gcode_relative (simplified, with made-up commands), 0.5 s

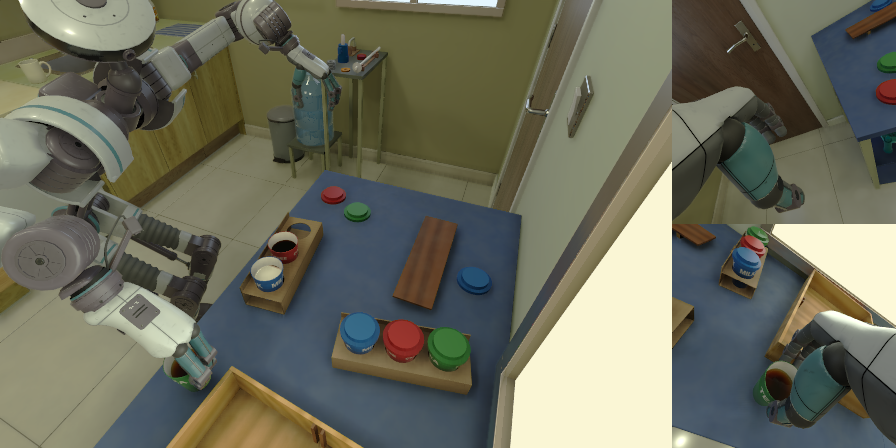R 451 -586 87, -5 3 -100, 89 -45 -6, 56, tips 21 19 153, 30 96 154, 6 95 154. L 620 225 166, 0 1 -100, -99 16 0, 80, tips 21 -7 153, 30 -108 155, 6 -108 154. Camera 725 -859 631, -4 74 -67, 100 3 -3

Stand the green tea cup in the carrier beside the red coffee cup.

T1 G91 G1 X6.8 Y17.1 Z74.6 A-0.1 B0.0 C1.1 S40.8
T2 G91 G1 X0.0 Y0.0 Z0.0 A0.0 B0.0 C0.0 S80.6
